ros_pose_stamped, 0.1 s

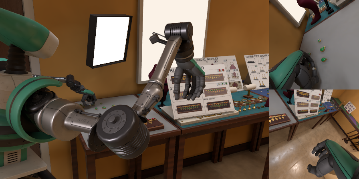R 419 -442 338, -19 0 -98, 98 0 -19, 36, tips 15 21 124, 21 72 125, 4 72 125, -12 73 122, -27 75 109. L 588 357 16, 7 0 -100, -100 3 -7, 1, tips 18 -34 106, 19 -57 108, 7 -44 69, -10 -40 61, -21 -39 55. Base. Camera -219 -862 600, 67 67 -31, 71 -70 2
right_pose: {position: {x: 0.4190, y: -0.4420, z: 0.3379}, orientation: {x: -0.702, y: -0.706, z: 0.067, w: 0.065}}
right_gripper: {position: 0.0365}
right_thumb: {thumb_x: 0.0155, thumb_y: 0.0209, thumb_z: 0.1241}
right_index: {index_x: 0.0211, index_y: 0.0724, index_z: 0.1255}
right_middle: {middle_x: 0.0045, middle_y: 0.0722, middle_z: 0.1250}
right_ring: {ring_x: -0.0121, ring_y: 0.0729, ring_z: 0.1220}
right_little: {little_x: -0.0272, little_y: 0.0748, little_z: 0.1094}
left_pose: {position: {x: 0.5875, y: 0.3572, z: 0.0158}, orientation: {x: -0.695, y: 0.718, z: -0.026, w: 0.026}}
left_gripper: {position: 0.0013}
left_thumb: {thumb_x: 0.0178, thumb_y: -0.0340, thumb_z: 0.1063}
left_index: {index_x: 0.0191, index_y: -0.0565, index_z: 0.1077}
left_middle: {middle_x: 0.0067, middle_y: -0.0441, middle_z: 0.0691}
left_ring: {ring_x: -0.0096, ring_y: -0.0398, ring_z: 0.0612}
left_little: {little_x: -0.0210, little_y: -0.0392, little_z: 0.0554}
base: {forward: 0.0000, left: 0.0000, turn_left: 0.000}

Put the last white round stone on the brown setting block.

right_pose: {position: {x: 0.4193, y: -0.4423, z: 0.3376}, orientation: {x: -0.702, y: -0.706, z: 0.067, w: 0.066}}
right_gripper: {position: 0.0363}
right_thumb: {thumb_x: 0.0154, thumb_y: 0.0205, thumb_z: 0.1240}
right_index: {index_x: 0.0209, index_y: 0.0730, index_z: 0.1252}
right_little: {little_x: -0.0273, little_y: 0.0749, little_z: 0.1094}
left_pose: {position: {x: 0.5943, y: 0.3076, z: 0.0185}, orientation: {x: -0.704, y: 0.709, z: -0.026, w: 0.026}}
left_gripper: {position: 0.0000}
left_thumb: {thumb_x: 0.0179, thumb_y: -0.0369, thumb_z: 0.1051}
left_index: {index_x: 0.0197, index_y: -0.0524, index_z: 0.1056}
left_middle: {middle_x: 0.0067, middle_y: -0.0441, middle_z: 0.0661}
left_ring: {ring_x: -0.0096, ring_y: -0.0399, ring_z: 0.0591}
left_little: {little_x: -0.0210, little_y: -0.0402, little_z: 0.0534}
base: {forward: 0.0000, left: 0.0003, turn_left: 0.000}
